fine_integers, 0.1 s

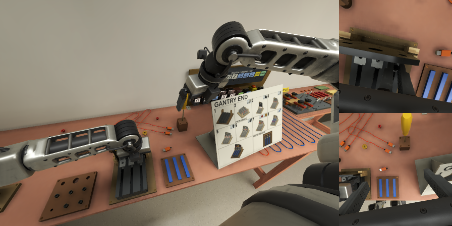R 387 -251 311, 37 0 -93, 0 -100 0, 110. L 405 -17 87, 20 -4 -98, -18 -98 0, 10. Base. Camera 118 -35 546, 70 -31 -64, -41 -91 0
38651,-25070,31119,-30812,53,-5926,11000,40478,-1710,8730,30915,-2782,3191,1021,0,0,0

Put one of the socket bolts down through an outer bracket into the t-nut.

38650,-25066,31119,-30812,52,-5926,11000,40517,-1798,8240,30976,-2801,3242,832,-2,1,5
